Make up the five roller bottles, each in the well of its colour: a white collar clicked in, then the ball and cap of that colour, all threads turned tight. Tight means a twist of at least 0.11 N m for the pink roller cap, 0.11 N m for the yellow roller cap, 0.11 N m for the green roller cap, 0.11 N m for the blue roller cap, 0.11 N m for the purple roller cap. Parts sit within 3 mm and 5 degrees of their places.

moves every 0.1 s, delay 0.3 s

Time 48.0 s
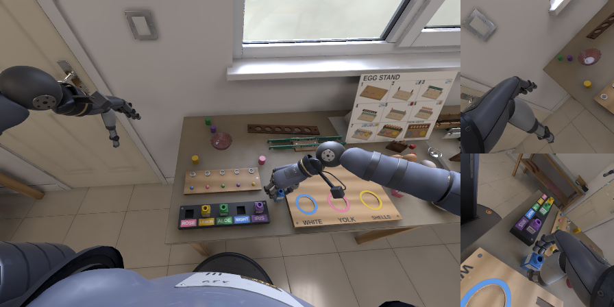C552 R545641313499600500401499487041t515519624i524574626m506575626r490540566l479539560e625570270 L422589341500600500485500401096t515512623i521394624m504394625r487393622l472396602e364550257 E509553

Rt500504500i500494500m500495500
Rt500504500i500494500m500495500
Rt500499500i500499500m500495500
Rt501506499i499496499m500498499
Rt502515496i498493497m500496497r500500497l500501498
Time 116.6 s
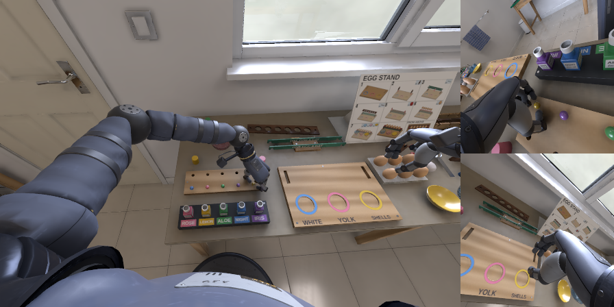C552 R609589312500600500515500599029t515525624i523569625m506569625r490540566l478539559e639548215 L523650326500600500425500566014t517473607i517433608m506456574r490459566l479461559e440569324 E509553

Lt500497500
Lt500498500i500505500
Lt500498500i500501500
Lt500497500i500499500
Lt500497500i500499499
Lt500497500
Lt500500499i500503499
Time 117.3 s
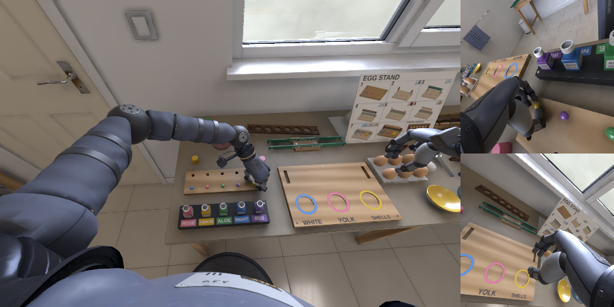C552 R609590312500600500515500599029t515525624i523569625m506569625r490540566l478539559e639548215 L523650326500600500425500566007t517469606i518437608m506456574r490459566l479461559e440569324 E509553

Lt501498498i501505498m500500498r500500498l500499499
Lt501496497i501507497m500500497r500500497l501500497
Lt501495498i501506498m500500497l501500497
Lt501494498i501506498m500500497r500500497l501500497
Lm500500497r500500497l501500497
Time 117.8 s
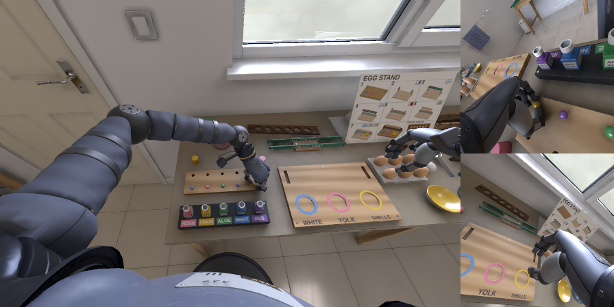C552 R609589312500600500515500599029t515525624i523569625m506569625r490540566l478539559e639548215 L523650326500600500425499566004t518467605i518439606m506456573r490459565l479461559e440569324 E509553

Lt500494498i501506498m500500497
Lm500500497r499500497l500500498
Lm500500497l500500498
Lt501494497m500500497r500499497
L500499500
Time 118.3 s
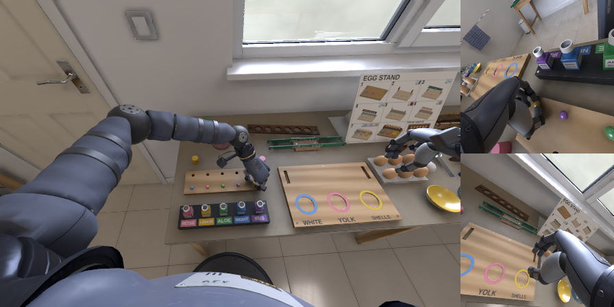C552 R609589312500600500515500599029t515525624i523569625m506569625r490540566l478539559e639548214 L523650326500600500425500566002t518465605i518441607m506456568r491460560l480461554e440569324 E509553

L500497500m500500497r500499498l500499499
L500492500
L499484500
L494476496i501507497m500499499r500499499l500499499e490481503
L486469491e480475502
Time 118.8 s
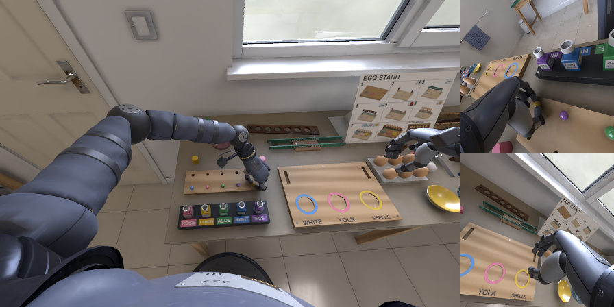C552 R609590312500600500515500599029t515525624i523569625m506569625r490540566l478539559e639548214 L523649326500600500425499566002t518465605i518441607m506456564r490459557l479460552e439568324 E509553

L477470485e471476499
L468477479e463479495
L461484475e458484491
L459489473e458488488
L459493472e460488486
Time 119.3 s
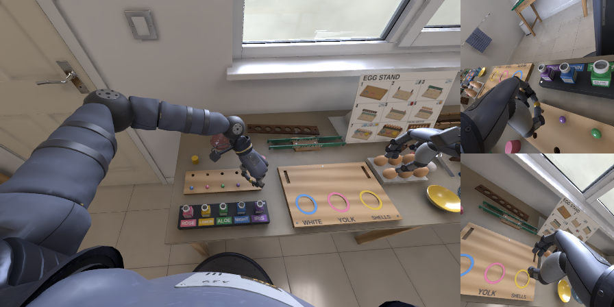C552 R609590312500600500515500599029t515525624i523569625m506569625r490540566l478539559e639548215 L516635321500600501425499566002t518465605i518441607m506455563r490458556l478459551e427556324 E509553

L460494473e460489483
L460494474e460492480
L462494474e461494478
L468496478e470495479
L477497485e477496484
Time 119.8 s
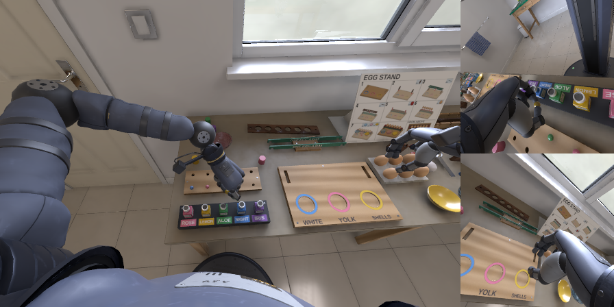C552 R609589312500600500515500599029t515525624i523569625m506569625r490540566l478539559e639548214 L494630306500600501425500566002t518465605i518441607m506455563r490458556l478459551e404550315 E509553

L487498491e487499490
L495499497e494499496
L499500500e500499500
hold
hold
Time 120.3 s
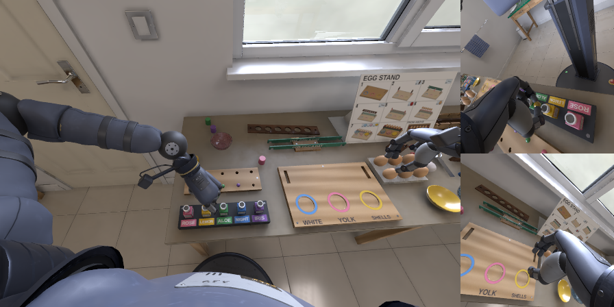C552 R609589312500600500515500599029t515525624i523569625m506569625r490540566l478539559e639548215 L481628297500600500425500566002t518465605i518441607m506455563r490458556l478459551e393549308 E509553

L500507501
L499513502
L499514502
L500510501
L500505500
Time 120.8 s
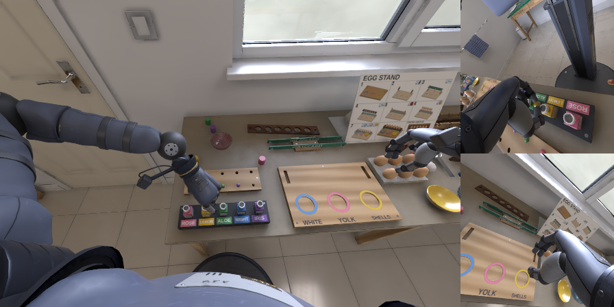C552 R609589312500600500515500599029t515525624i523569625m506569625r490540566l478539559e639548215 L480630298500600500425500566002t518465605i518441607m506455563r490458556l478459551e394550308 E509553

hold
hold
Lt500495498i501505497r500499500l500499500
L500499500t500498499i500502499
L500496500t500501500i500499500r500501500l500501500
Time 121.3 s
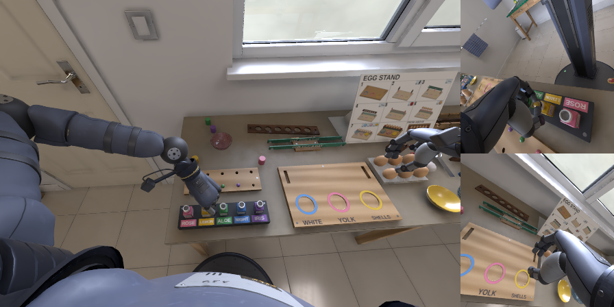C552 R609589312500600500515500599029t515525624i523569625m506569625r490540566l478539559e639548215 L480634298500600500425500566002t518465605i518441607m506455563r490458556l478459551e394552309 E509553

L500494500t500502500i500498500r500501500l500501500
L500493500t500504500i499497500
L501492500i500497500
Lm500500501
L500498500m500501505r500502503l500500501
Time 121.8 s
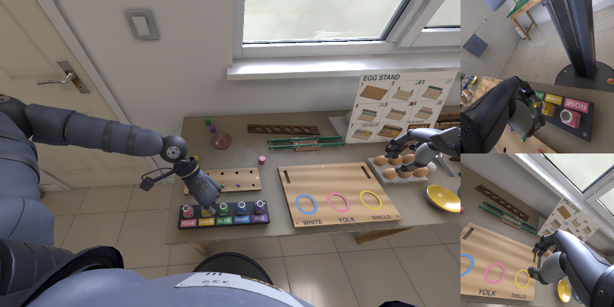C552 R609589312500600500515500599029t515525624i523569625m506569625r490540566l478539559e639548215 L480632298500600500425500566006t518468606i518439607m506455563r491458556l478459551e394551308 E509553

Li500499500m500501506r500501506l501501505
Lt500501501m500500507l501501504
Lt500497501i500504501m500500508r499500507l501501507
L500501500t500496501
L500502500t500495500i500505500
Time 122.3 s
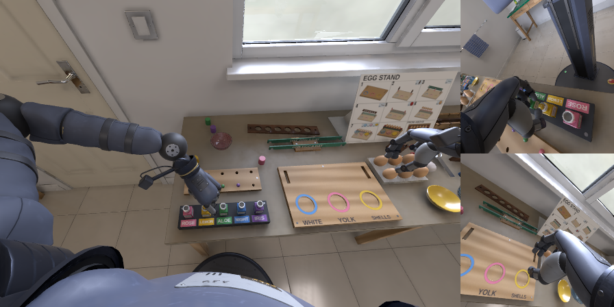C552 R609589312500600500515500599029t515525624i523569625m506569625r490540566l478539559e639548215 L481630298500600500425500566009t518470606i518436607m506456569r491460561l479460555e394550308 E509553

Li501506500r500500501
L500502500i501506500
Lt500499500i501505500
L500502499t500498500i501505499
L500506499t500497500i500504499
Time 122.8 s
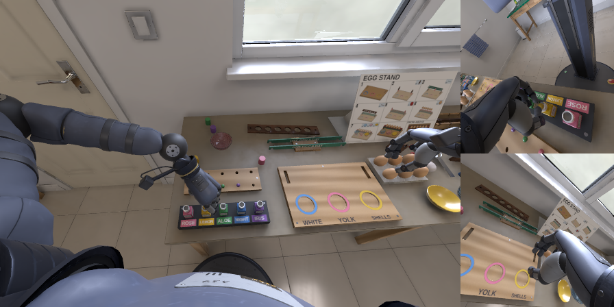C552 R609589312500600500515500599029t515525624i523569625m506569625r490540566l478539559e639548215 L481631298500600500425500566000t518465606i519444608m506457574r490460566l479461559e394550308 E509553

L500511500t500497500e502504502
L499516501t500497498i500503498m500500499e504506503
L499517500t501497498i501503499m500500498r500500498l500500499e505508503
L498517500m500500497l500500498e503507502
L498515500499500500500t500495501i500504502r500500497
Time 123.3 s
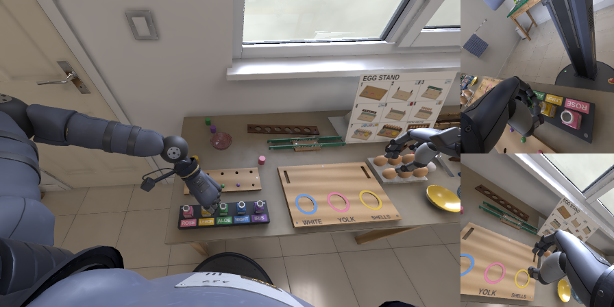C552 R609589313500600500515500599029t515525624i523569625m506569625r490540566l478539559e639548215 L481633298500600500425500566000t518464604i520449605m507456574r490460566l479461559e394551309 E509553

hold
Lt500495501i500505501m500500498r500499498l500499499
L497513500
L497505501t501499503i500499503m499500500r500499500l501500500
L497497501t500506506i498490505m500500502r500500502l500500501
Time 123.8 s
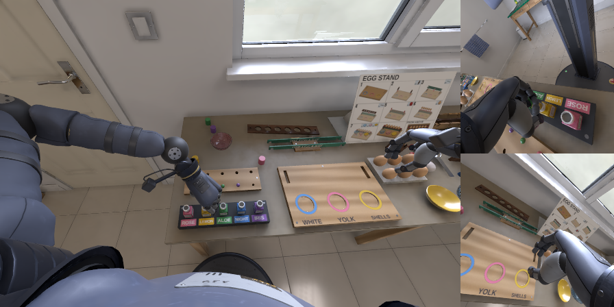C552 R609590313500600500515500599029t515525624i523569625m506569625r490540566l478539559e638548215 L481634298501600500425500566000t517462601i520450603m507457571r490460563l478461557e394552310 E509553

L500490502t500511505i497484504m500501503l500500502
L505485505500499500500t500512504i497484503m500500502r500500502l500500502
L515491514500496500500i499491500m500500502r500500502
L526501523500494500500t500503499i500497500e523499517
L532507530500493500500r500501501l500501501e530501520
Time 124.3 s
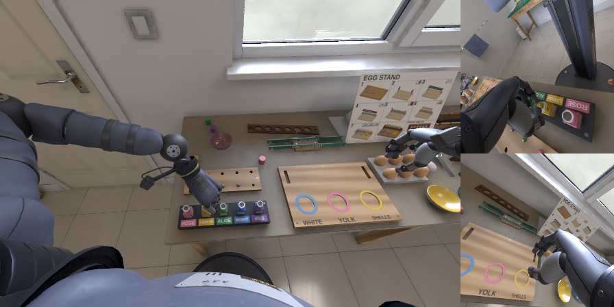C552 R609589312500600500515500599029t515525624i523569625m506569625r490540566l478539559e639548214 L482630299500600500425500566009t517471607i518436608m506457573r490459564l478460558e394550309 E509553

L533510532500491500500
L533513530500490500500
L531514529501491499500
L528518527501492499500
L524522522500493500500e525512509
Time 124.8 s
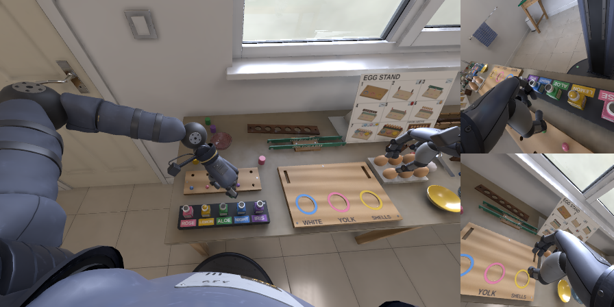C553 R609589312500600500515500599029t515525624i523569625m506569625r490540566l478539559e639548214 L498633314499600499416500554014t517473606i518432608m506457574r490460566l478461560e409552318 E509553

L516521514500495500500
L507517507501497499500
L501510502
hold
hold
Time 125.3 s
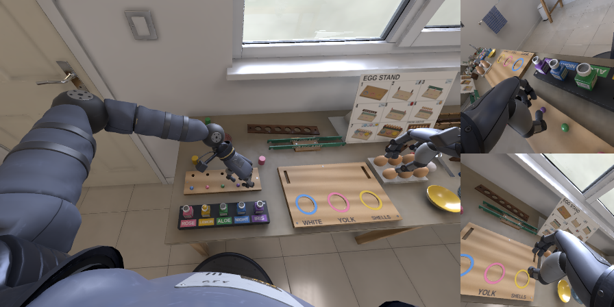C553 R609590312500600500515500599029t515525624i523569625m506569625r490540566l478539559e638548214 L508644324500600499410500544014t517473606i518432608m506457574r490460566l478461560e420560322 E509553

hold
L500506501500500501500
L499512503
L499514502
L500512501
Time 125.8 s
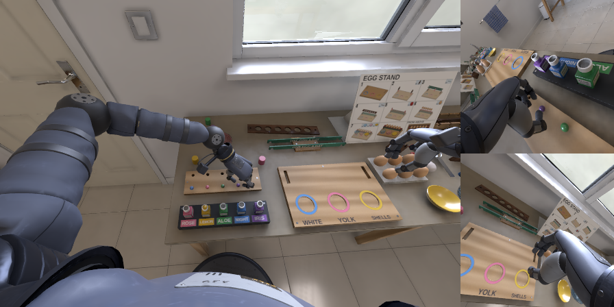C552 R609589312500600500515500599029t515525624i523569625m506569625r490540566l478539559e639548215 L508645325500600500410500544014t517473606i518432608m506457574r490460566l478461560e421561322 E509553

L500507500
hold
hold
Lt500495500i500505500
hold
